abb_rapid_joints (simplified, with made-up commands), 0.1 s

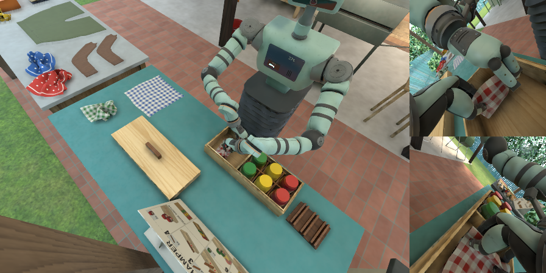R joints 62 21 -48 87 94 -84 -3, 470 66 850, 0 0 -100, 2 100 0, 1, tips 13 35 103, 17 48 105, 3 48 104. L joints 59 28 -34 75 108 -96 -24, 546 65 849, 0 0 -100, 3 100 0, 1, tips 14 -35 102, 18 -47 104, 3 -49 104. Torso joints 219. Base. Camera 997 245 1646, -45 -33 -83, -68 73 7
T_ROB_R: MoveAbsJ [61.9,20.6,-48.0,87.1,93.9,-83.6,-2.6], v10, fine, tool0;
T_ROB_R: g_MoveTo 0.5;
T_ROB_R: Set_thumb [13.3,34.7,103.1];
T_ROB_R: Set_index [17.5,47.7,104.5];
T_ROB_R: Set_middle [3.3,48.0,103.9];
T_ROB_L: MoveAbsJ [58.8,28.4,-33.7,74.6,108.2,-95.8,-24.0], v10, fine, tool0;
T_ROB_L: g_MoveTo 0.9;
T_ROB_L: Set_thumb [13.5,-34.5,102.4];
T_ROB_L: Set_index [17.6,-47.0,104.0];
T_ROB_L: Set_middle [3.4,-49.1,104.2];
Set_torso [219.2];
Set_base [0.0,0.0,0.0];

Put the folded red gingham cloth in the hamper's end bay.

T_ROB_R: MoveAbsJ [61.2,18.7,-48.6,84.7,91.8,-81.9,-4.3], v100, fine, tool0;
T_ROB_R: g_MoveTo 0.4;
T_ROB_R: Set_thumb [13.7,41.5,100.8];
T_ROB_R: Set_index [17.6,42.1,102.3];
T_ROB_R: Set_middle [3.5,46.9,103.6];
T_ROB_L: MoveAbsJ [57.5,28.5,-33.3,73.5,107.6,-95.1,-26.4], v100, fine, tool0;
T_ROB_L: g_MoveTo 0.0;
T_ROB_L: Set_thumb [14.3,-40.4,100.4];
T_ROB_L: Set_index [17.3,-42.1,102.2];
T_ROB_L: Set_middle [3.4,-47.3,103.4];
Set_base [0.0,0.3,0.0];
